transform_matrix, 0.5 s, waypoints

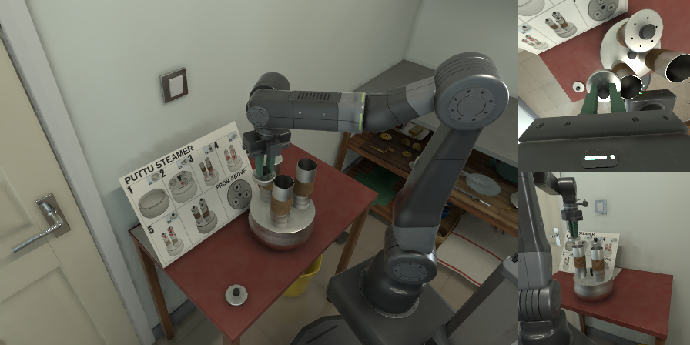R 386 235 315, 0 1 -100, 0 -100 -1, 18. Base. Camera -190 590 916, 64 -38 -67, -47 -88 4
matrix: 1.000 -0.004 0.003 0.386 -0.004 -1.000 0.008 0.235 0.003 -0.008 -1.000 0.315; gripper: 0.018
base: 0.000 0.000 0.000

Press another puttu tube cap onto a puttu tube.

matrix: 1.000 -0.004 0.003 0.388 -0.004 -1.000 0.001 0.184 0.003 -0.001 -1.000 0.314; gripper: 0.000
